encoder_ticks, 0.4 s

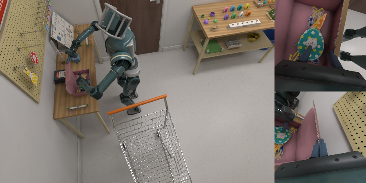R joints 54 44 -63 101 76 -27 -74, 559 -50 1053, 52 77 -37, 57 0 82, 2. L joints 70 38 -100 93 89 -50 -40, 444 92 854, -1 -40 -91, -100 1 1, 56. Torso joints 471. Base. Camera 39 1155 2412, -5 -49 -87, -98 18 -4
2657,2544,1331,3201,2914,1741,1208,2,2849,2484,906,3107,3059,1483,1596,56,471,0,0,2048

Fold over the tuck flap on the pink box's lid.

2538,2544,1299,3182,2675,2090,1052,0,2850,2484,906,3107,3060,1482,1594,56,471,0,0,2048
